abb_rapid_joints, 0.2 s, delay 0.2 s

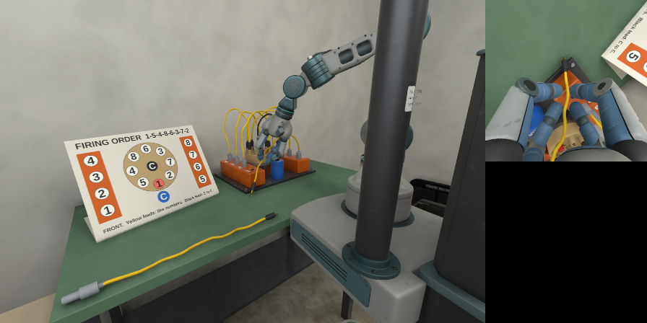R joints 54 -103 -10 130 6 34 28, 417 126 151, 33 26 -90, 88 24 40, 23, tips 0 -21 157, 20 0 157, 0 21 157, -21 0 157. Torso joints 576. Base. Camera -284 476 355, 90 -33 -27, -36 -93 -5
MoveAbsJ [53.5,-103.3,-9.6,130.3,5.8,34.4,28.0], vmax, fine, tool0;
g_MoveTo 22.6;
Set_thumb [0.0,-21.0,157.0];
Set_index [20.4,0.0,157.3];
Set_middle [0.0,20.6,157.4];
Set_ring [-20.8,0.0,157.1];
Set_torso [576.0];
Set_base [0.0,0.0,0.0];

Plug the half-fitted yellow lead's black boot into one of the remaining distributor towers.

MoveAbsJ [55.8,-103.5,-9.7,138.0,3.0,20.6,19.0], vmax, fine, tool0;
g_MoveTo 9.1;
Set_thumb [0.0,-14.3,154.2];
Set_index [8.9,0.0,152.2];
Set_middle [0.0,9.0,152.3];
Set_ring [-9.7,0.0,152.0];
